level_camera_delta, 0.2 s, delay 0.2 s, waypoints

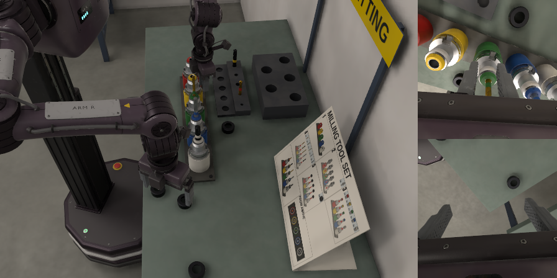R -110 864 535, -1 100 0, 90 1 -44, 110. L -26 983 1050, 0 100 0, 36 0 -93, 27. Base. Camera 1174, -1 78 63, 100 1 0

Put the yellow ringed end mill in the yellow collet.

R500499501500501500500 L527502541500486500506 B500500500
